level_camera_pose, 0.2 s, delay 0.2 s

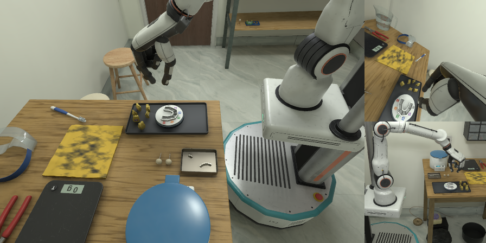R -94 359 490, 2 100 -1, -96 2 26, 8, tips 21 44 176, 22 85 178, 9 62 106, -14 58 93, -30 56 85. Base. Camera 528, -4 76 65, 100 5 0
R476590372502600499404502526008t500500500i500500500m500500500r500500500l500500500 B500500500

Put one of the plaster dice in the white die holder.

R463601385500600499404500527005t500501500i500499500m500500499
